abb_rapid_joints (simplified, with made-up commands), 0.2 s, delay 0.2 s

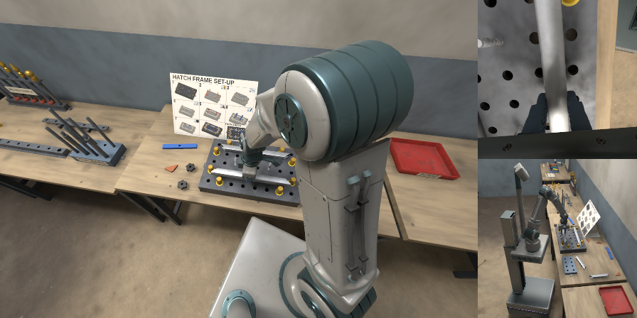R joints -61 24 -14 128 11 29 -68, 312 295 95, 0 0 -100, -96 -28 0, 25. Torso joints 546. Base. Head 26 56. Camera -13 182 725, 50 25 -83, 44 -90 0
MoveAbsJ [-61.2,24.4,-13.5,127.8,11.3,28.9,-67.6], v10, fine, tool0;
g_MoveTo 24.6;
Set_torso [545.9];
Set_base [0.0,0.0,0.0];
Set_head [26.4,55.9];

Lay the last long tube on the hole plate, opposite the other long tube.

MoveAbsJ [-59.5,27.9,-11.5,128.3,12.5,24.8,-69.0], v80, fine, tool0;
g_MoveTo 0.6;
Set_base [-0.1,0.0,0.0];
